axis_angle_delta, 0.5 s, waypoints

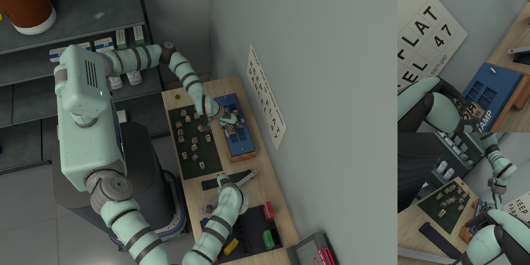R 398 -235 178, 0 1 -100, 9 100 1, 60, tips 13 -11 103, 13 88 104, 5 36 63. L 506 30 109, 0 1 -100, -98 21 0, 16, tips 12 -20 104, 13 -59 105, 5 -37 62. Base. Camera 276 -570 1321, 7 45 -89, 97 -24 -4

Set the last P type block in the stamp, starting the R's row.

right position: 0.0 0.0 0.0; gripper: 6.0; thumb: 0.0 0.0 0.0; index: 0.1 0.1 0.0; middle: 0.0 0.0 0.0
left position: -4.9 1.3 -1.3; rotation: 0.00 0.01 -1.00 44.0; thumb: 0.0 -0.1 0.0; index: 0.0 0.0 0.0; middle: 0.0 0.0 0.0
base: 0.0 0.0 0.0
